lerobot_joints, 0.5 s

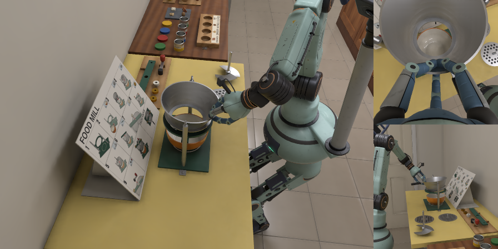R joints -44 -3 116 -55 70 -128, 384 127 185, 48 -48 -74, -87 -38 -32, 0, tips 0 -3 145, 5 4 145, -10 7 146. Torso joints 161. Base. Camera 682 814 882, -21 -67 -71, -97 26 4
{"j1.pos": -44.3, "j2.pos": -2.8, "j3.pos": 115.6, "j4.pos": -54.9, "j5.pos": 69.9, "j6.pos": -127.8, "grip.pos": 0, "thumb_x.pos": 0.0, "thumb_y.pos": -3.5, "thumb_z.pos": 144.8, "index_x.pos": 4.6, "index_y.pos": 4.1, "index_z.pos": 145.5, "middle_x.pos": -9.9, "middle_y.pos": 6.8, "middle_z.pos": 145.6, "t1.pos": 161.4, "forward.pos": 0.0, "left.pos": 0.0, "turn_left.pos": 0.0}

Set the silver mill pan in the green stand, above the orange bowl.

{"j1.pos": -42.6, "j2.pos": -2.9, "j3.pos": 115.8, "j4.pos": -52.4, "j5.pos": 67.4, "j6.pos": -130.3, "grip.pos": 30, "thumb_x.pos": 0.0, "thumb_y.pos": 24.9, "thumb_z.pos": 121.3, "index_x.pos": -29.3, "index_y.pos": -17.0, "index_z.pos": 107.6, "middle_x.pos": 25.8, "middle_y.pos": -15.2, "middle_z.pos": 109.8, "t1.pos": 161.4, "forward.pos": -0.1, "left.pos": 0.0, "turn_left.pos": 0.0}
